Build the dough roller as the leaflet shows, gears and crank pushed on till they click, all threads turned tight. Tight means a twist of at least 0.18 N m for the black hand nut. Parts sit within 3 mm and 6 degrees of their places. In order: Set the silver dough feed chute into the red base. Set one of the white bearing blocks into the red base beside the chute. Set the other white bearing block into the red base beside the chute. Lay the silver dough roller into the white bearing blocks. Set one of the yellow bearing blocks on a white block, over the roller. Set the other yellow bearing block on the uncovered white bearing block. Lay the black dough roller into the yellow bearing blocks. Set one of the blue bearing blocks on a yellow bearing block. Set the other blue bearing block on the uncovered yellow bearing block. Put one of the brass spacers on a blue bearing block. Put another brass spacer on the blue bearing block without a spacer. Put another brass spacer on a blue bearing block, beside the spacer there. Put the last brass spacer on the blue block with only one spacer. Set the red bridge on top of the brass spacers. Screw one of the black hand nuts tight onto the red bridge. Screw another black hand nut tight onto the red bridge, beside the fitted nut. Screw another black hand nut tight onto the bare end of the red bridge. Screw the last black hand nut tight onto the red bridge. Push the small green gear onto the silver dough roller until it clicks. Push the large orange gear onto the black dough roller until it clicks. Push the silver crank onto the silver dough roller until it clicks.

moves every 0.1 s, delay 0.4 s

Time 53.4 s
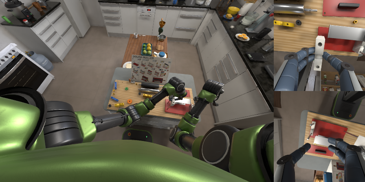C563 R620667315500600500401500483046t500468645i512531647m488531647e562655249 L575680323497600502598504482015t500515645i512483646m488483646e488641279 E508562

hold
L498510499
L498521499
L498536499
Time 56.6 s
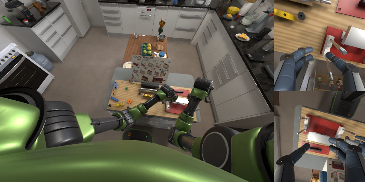C563 R607669322501600500402501480049t500466645i512533647m488533647e560656249 L564696323498600502600502500034t500526645i512475646m488475646e478647274 E508562

R443524531502475498500 L436475506500485501500
R444526532502475497500 L434478507500485501500m500499500
R445527532503475497500 L433481507500486500500
R445528532503475498500 L433483507500486500500
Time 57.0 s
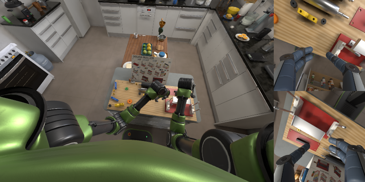C563 R588676333504600502412505453049t500466645i512533647m488533647e556656246 L545684325498600500598502520034t500526645i512474646m488475646e467652269 E508562

R446529531504475499500 L433485507500487500500
R447530531504474499500 L433487507500487501500
R448531531504473499500 L432488508500487501500
R449531532504470499500 L432490508500487501500
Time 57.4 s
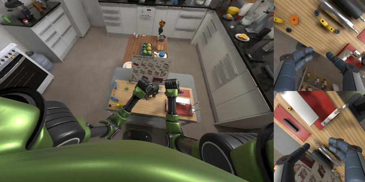C563 R569685344507600505429509430049t500466645i512533647m488533647e554656246 L523676328499600500593501537035t500526645i512474646m488475646e456655263 E508562

R450533532504469499500 L432490509500487500500
R453534532505473499500 L432492508500487500500
R458534530504478499500 L432493508500487501500
R471531522503487500500 L433494508500487501500
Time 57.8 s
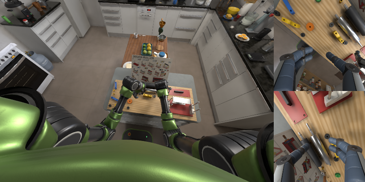C563 R551695355506599511454512412050t500466645i512533647m488533647e552656248 L500671330499600500586501551035t500526645i512474646m488474646e448657257 E508562

R484526514 L433494509500487501500
R494517506501498501500 L433495509500487500500
L432496509500487501500
L432497509500487501500
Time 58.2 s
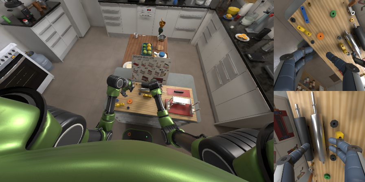C563 R535707366504599516483517403050t500466645i512533647m488533647e550655254 L477669333500600500577501564035t500526645i512474646m488474646e445657251 E508562

L432498509500487501500
L432498510500486501500
L432499510500485501500
L432499510500484501500
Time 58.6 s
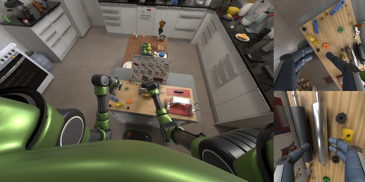C563 R533713368503599517487517402050t500466645i512533647m488533647e549654258 L454667337500600499566500575035t500526645i512474646m488474646e445657250 E508562

L433500510501484500500
L435501510501483500500
L439501510501483501500
L450501508500485501500
